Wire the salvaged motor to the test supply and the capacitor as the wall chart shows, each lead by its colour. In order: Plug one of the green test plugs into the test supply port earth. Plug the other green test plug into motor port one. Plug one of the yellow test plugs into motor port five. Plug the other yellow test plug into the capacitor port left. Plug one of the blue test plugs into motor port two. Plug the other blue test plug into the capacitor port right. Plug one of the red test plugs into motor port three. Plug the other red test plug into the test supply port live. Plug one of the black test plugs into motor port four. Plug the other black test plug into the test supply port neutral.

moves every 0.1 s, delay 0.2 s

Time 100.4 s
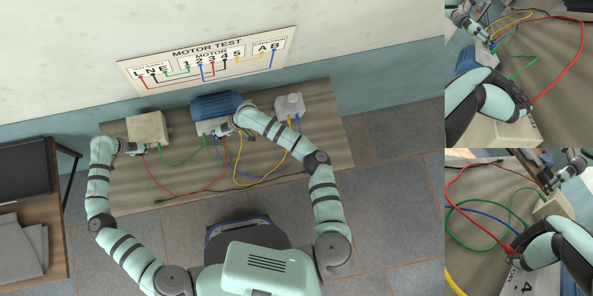C577 R490854345499600500402499481007t513530605i518549606m503549606e570801308 L411853329500600500402500481002t517468603i517454605m503451605e396793257

Rt502509497 L501499499
R501499498t502511497i499493498 Lt498495499i500503499m500503499
R502499495
R503498491 Lt499495498
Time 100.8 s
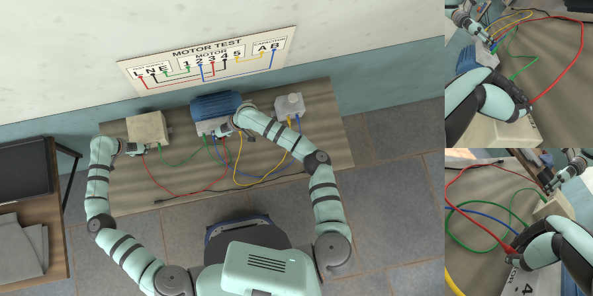C577 R490854345499600500402499480007t513529605i518549605m503549605e570801308 L411853329500600500402500480002t517468604i517454605m503451605e396793257

R503498486e510499500 Lt499494498
R504498484t501509497i500494498
R504498483t501508498
R503499487i500495498
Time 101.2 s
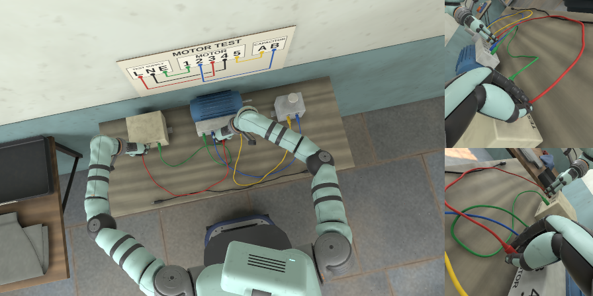C577 R491854340499600500402499481007t513530605i517550606m503549605e575801307 L411853329500600500402500480003t517468604i517454605m503451606e396793257

R502499494t501507498m500497499
Lt500495499i500502499
hold
Rt501507498m501498499
